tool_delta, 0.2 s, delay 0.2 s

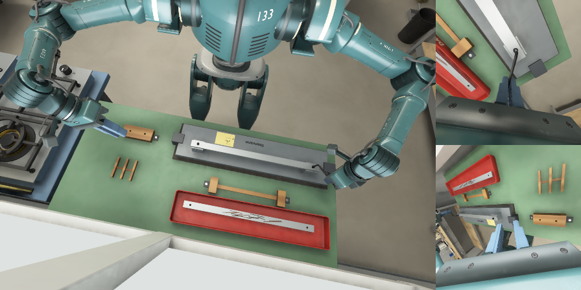R -253 537 234, 54 84 -8, -83 54 13, 22. L 421 652 128, 1 100 -2, 86 0 52, 4. Base. Camera 770, 6 93 35, 100 -6 0

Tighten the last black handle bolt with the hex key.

R500500500 L500500496500500500496 B500500500
